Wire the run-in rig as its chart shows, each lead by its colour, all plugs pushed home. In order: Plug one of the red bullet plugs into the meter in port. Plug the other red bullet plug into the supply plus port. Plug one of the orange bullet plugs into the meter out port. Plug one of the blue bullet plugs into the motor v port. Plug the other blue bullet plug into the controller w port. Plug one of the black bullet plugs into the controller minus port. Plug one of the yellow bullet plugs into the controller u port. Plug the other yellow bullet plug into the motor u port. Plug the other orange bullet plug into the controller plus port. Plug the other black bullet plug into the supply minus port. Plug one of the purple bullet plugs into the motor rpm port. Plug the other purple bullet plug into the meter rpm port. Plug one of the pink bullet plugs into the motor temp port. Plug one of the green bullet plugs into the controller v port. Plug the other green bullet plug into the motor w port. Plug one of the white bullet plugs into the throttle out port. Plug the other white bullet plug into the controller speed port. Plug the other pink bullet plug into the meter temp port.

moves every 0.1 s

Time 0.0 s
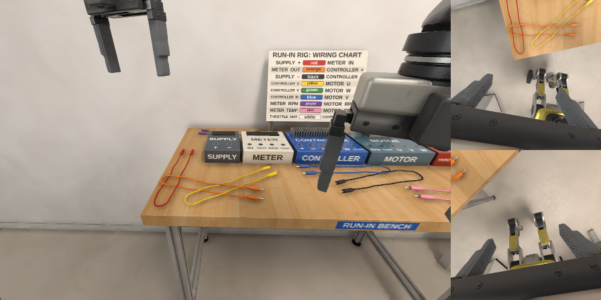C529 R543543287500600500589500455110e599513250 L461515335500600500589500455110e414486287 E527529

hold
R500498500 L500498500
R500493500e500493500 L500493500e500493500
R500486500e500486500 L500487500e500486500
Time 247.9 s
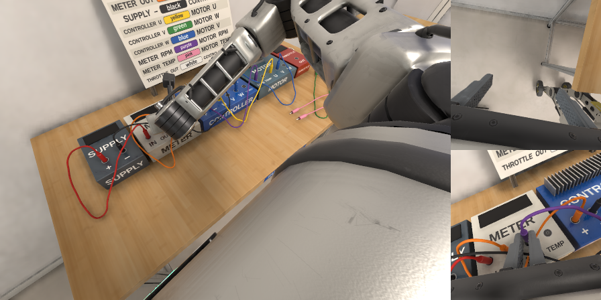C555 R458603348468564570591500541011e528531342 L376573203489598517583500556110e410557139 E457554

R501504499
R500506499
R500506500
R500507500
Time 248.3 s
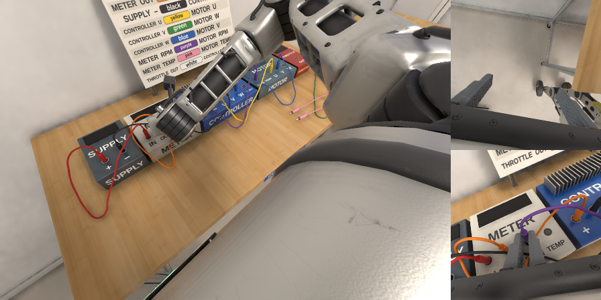C555 R458604348468564570591500541011e528532341 L376573203489598517583500556110e410557139 E457554

R501507499
R501508499
R501508499
R501509499
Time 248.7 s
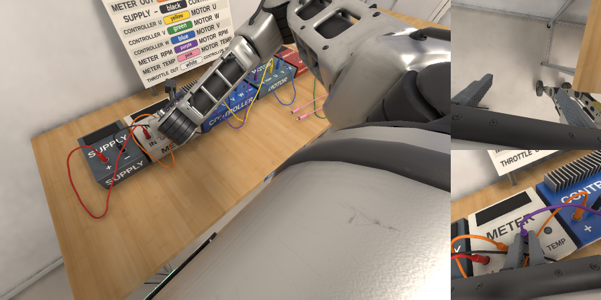C555 R458606348468563571591500541011e527534342 L376573203489598517583500556110e410557140 E457554

R501511499
R501512499e498502500
R501512499e498502500
R501514499
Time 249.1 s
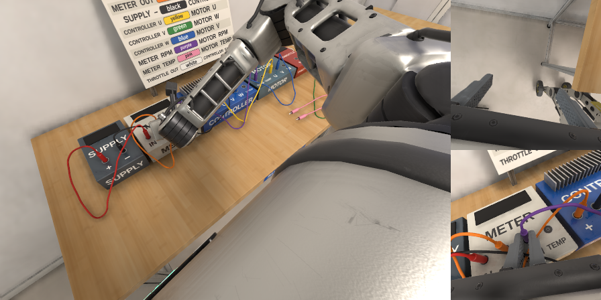C555 R458607348468562572591500541011e526534342 L376573203489598517583500556110e410557140 E457554

R499501501500500500500
R500501500498500499500
hold
hold
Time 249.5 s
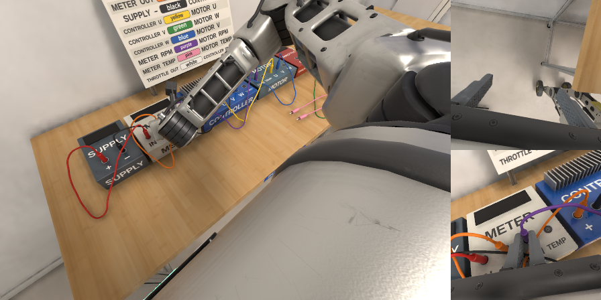C555 R458607348468563571591500541011e527534341 L376573203489598517583500556110e410557139 E457554

hold
hold
R500501500499499500515
R500502499498499499513
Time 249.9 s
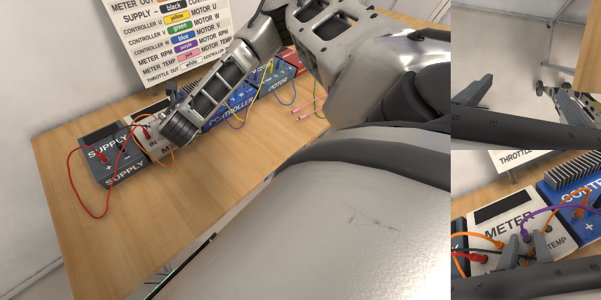C555 R458607348468563571591500541025e527534341 L376573203489598517583500556110e410557140 E457554

R500501500498500499500
R502496497
R504488491
R509478487499499500500
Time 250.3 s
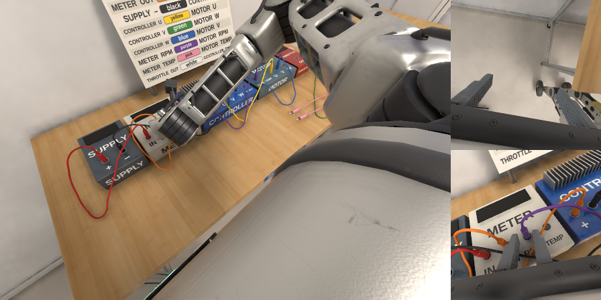C555 R459604345468565569591500542024e528533341 L376573203489598517583500556110e410557139 E457554

R514469487496498498500e518479501
R520468495492497496500e531472500
R523471506488495494500
R527474513486494492500
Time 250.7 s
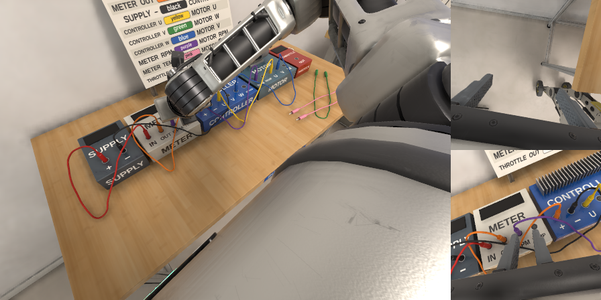C555 R468591344469575558588500547024e542523342 L376573203489598517583500556110e410557139 E457554

R530474515485493492500
R535477512486492492500
R542479510487491492500
R548483506489491492500
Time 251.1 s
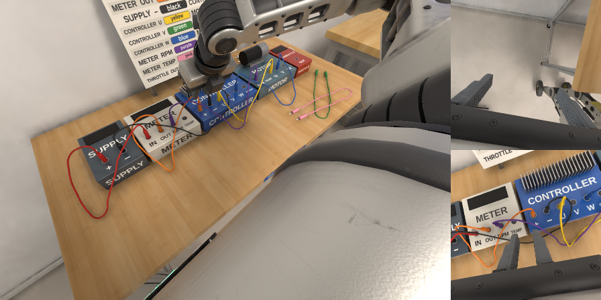C555 R484581349473588538582501557024e567520335 L376573203489598517583500556110e410557139 E457554

R551488503491491493500
R553491500492491494500
R554492500493491494500
R554492500494491493500
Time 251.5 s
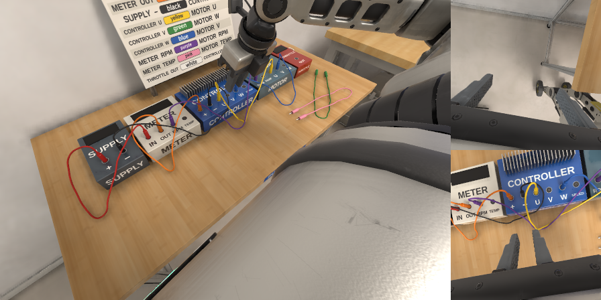C555 R507577349475594524574502568024e588531322 L376573203489598517583500556110e410557139 E457554

R554493500494491492500
R553493500494492492500e521526473
R551493500494493492500e514523478
R542494500495494493500
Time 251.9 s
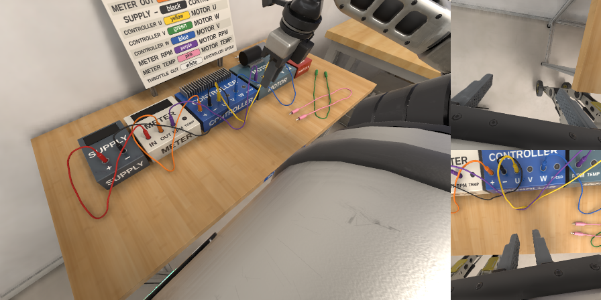C555 R528574349482597513565502576024e598542310 L376573203489598517583500556110e410557139 E457554

R530496500497496495500
R518498501498498496500
hold
R502500501
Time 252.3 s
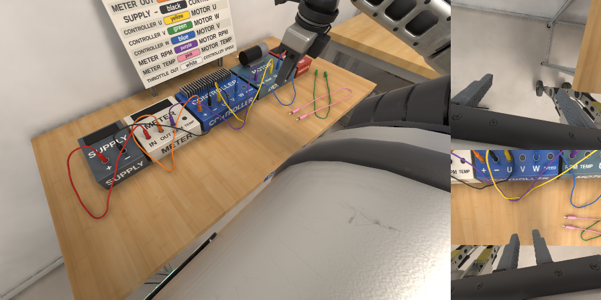C555 R534573349485598510563501578024e600544307 L376573203489598517583500556110e410557139 E457554

hold
hold
B500500502
B500500507
B500500514
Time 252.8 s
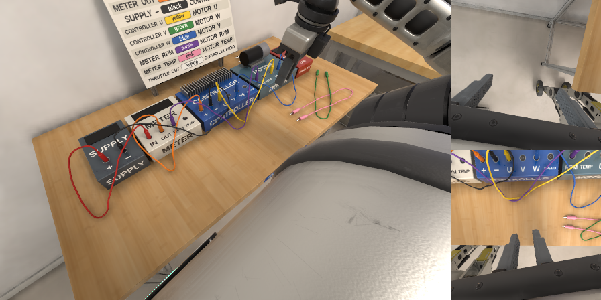C555 R534573349485598510563501578024e600544307 L376573203489598516583500556110e410557139 E457554

B500500521
R499500500500499500500 B500500528
L500500499 B500500535
B500500542
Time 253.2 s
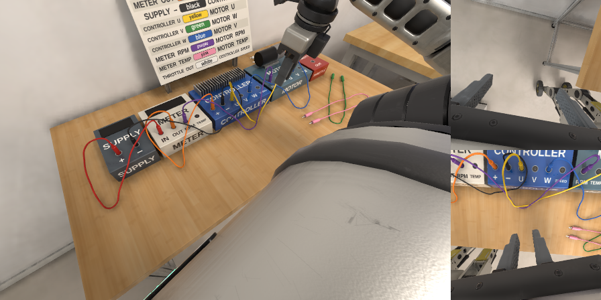C555 R534573349485598510562501578024e599544307 L376573203489598517583500556110e410557139 E457554

B500500548
B500500554
B500500559
R499500500 B500500564
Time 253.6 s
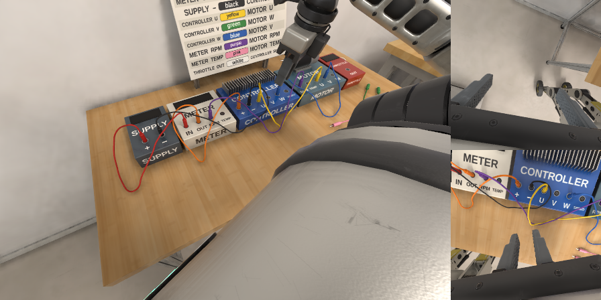C555 R534573349485598510562501578024e597544310 L376573203489598517583500556110e412558137 E457554

L500500499 B500500569
B500500573
B500500576
B500500579
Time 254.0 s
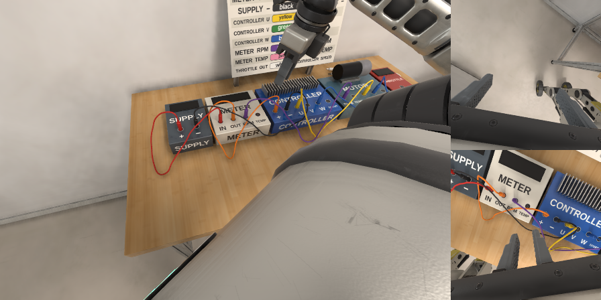C555 R534573349485598510562501578024e599544308 L376573203489598517583500556110e410558139 E457554

B500500582
B500500584
B500500584
B500500585
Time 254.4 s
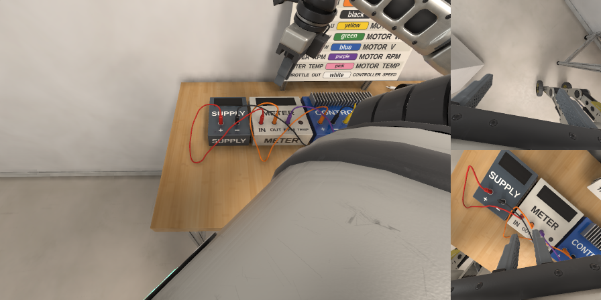C555 R534573349485598510562501578024e599544308 L376573203489598517583500556110e411558139 E457554

B500500585
B500500585
B500500583
B500500582
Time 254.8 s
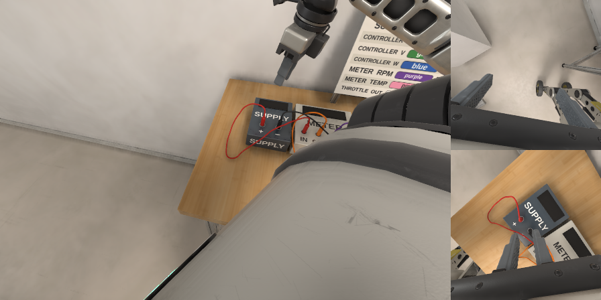C555 R534573349486598510562501578024e599544308 L376573203489598517583500556110e411558139 E457554

B500500579
B500500576
B500500572
B500500568
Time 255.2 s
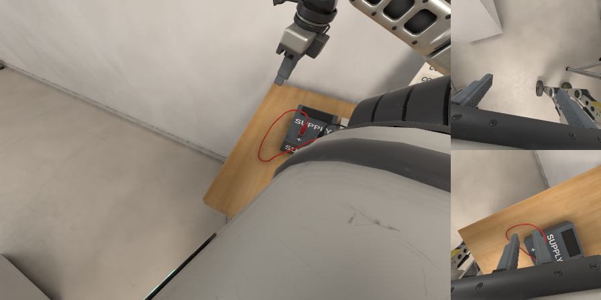C555 R534573349486598510562501578024e597544310 L376573203489598517583500556110e413558137 E457554

B500500564
B500500559
B500500553
B500500547
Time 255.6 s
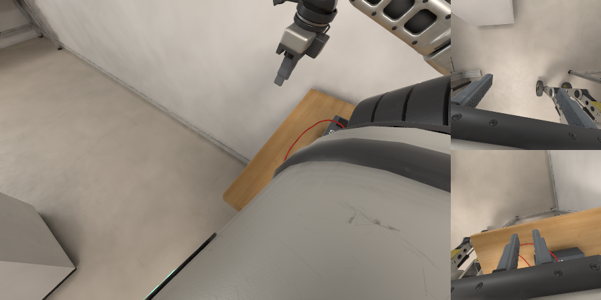C555 R534573349486598510562501578024e598544309 L376573203489598517583500556110e412558138 E457554

R501500500 L500500501 B500500541
B500500535
B500500528
B500500521
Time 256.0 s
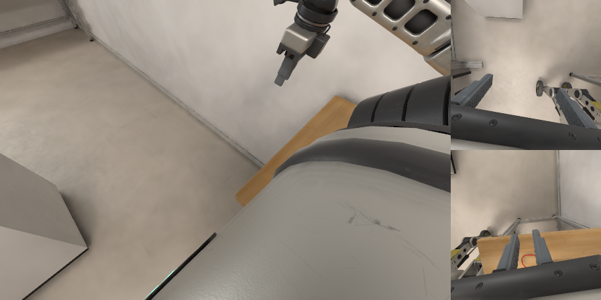C555 R534573349485598510562501578024e600544308 L376573203489598517583500556110e410558139 E457554

B500500514
R501500500 L500500501 B500500507
B498500502
B492500500
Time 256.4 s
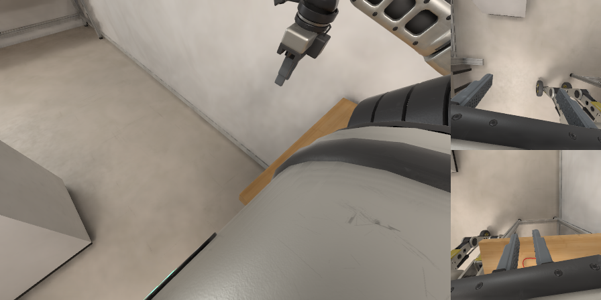C555 R534573349485598510562501578024e600544307 L376573203489598517583500556110e410557139 E457554

B485500500
B477500500
B470500500
B463500500
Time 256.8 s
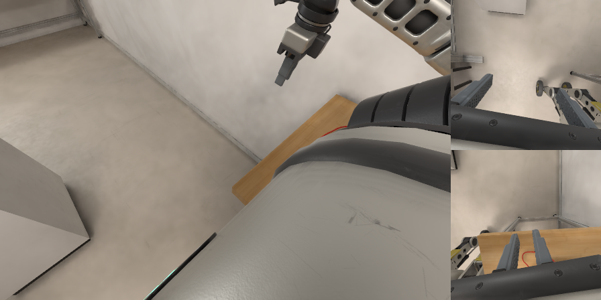C555 R534573349485598510562501578024e600544307 L376573203489598516583500556110e410557139 E457554

B458500500
B452500501
B446500501
B441500500
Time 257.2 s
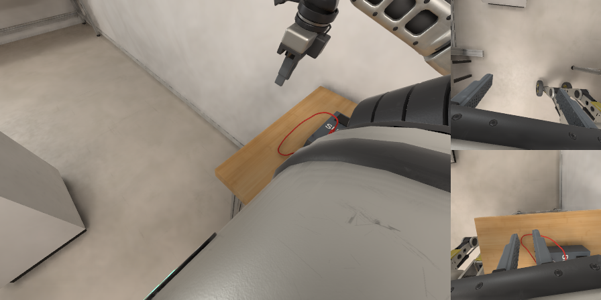C555 R534573349485598510562501578024e600544307 L376573203489598516583500556110e410557139 E457554

B438500500
B435500500
B431500501
B429500500
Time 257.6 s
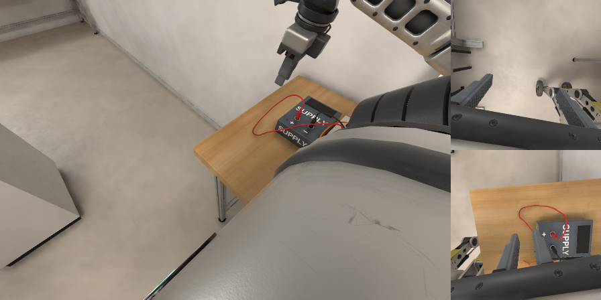C555 R534573349485598510562501578024e602544304 L376573203489598516583500556110e413557136 E457554

B427500500
B427500500
B427500501
B428500501
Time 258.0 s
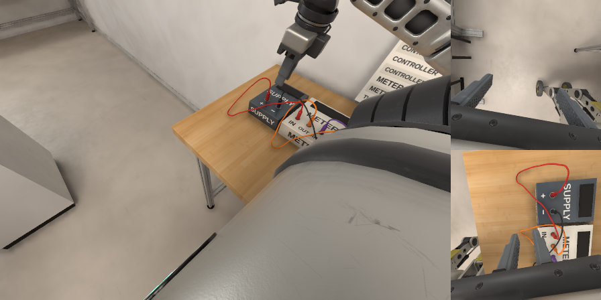C555 R534573349485598510562501578024e602544305 L376573203489598517583500556110e413557137 E457554

B429500500
B431500500
R500500500 B434500500
B438500501
